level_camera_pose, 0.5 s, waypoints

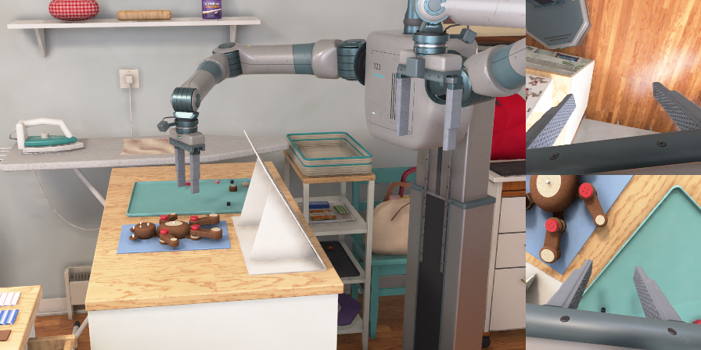R -226 643 2039, -1 100 -1, -59 0 81, 68. L 320 338 1391, 0 100 0, 48 0 -87, 128. Base. Camera 736, 0 29 96, 100 1 0
R444661760499600499441500581068 L580584598500600500548500413128 B500500500

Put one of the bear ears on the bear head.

R469665807500600500409500541068
